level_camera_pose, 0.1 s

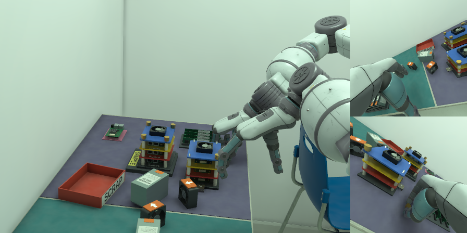R 200 674 1393, -4 100 0, -99 -4 12, 4, tips 21 41 153, 24 75 155, 9 55 78. L 215 516 1006, 0 100 0, 99 0 15, 119, tips 22 14 152, 30 -130 154, 6 -130 154. Camera 695, 2 36 93, 100 -5 0
R550668598496600500401496512004t500500500i500500500m500500500 L554629502500600500599500515119t500500500i500500500m500500500

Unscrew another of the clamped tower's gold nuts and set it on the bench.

R550666598496600500401496512010t500494500i499505500m500500501
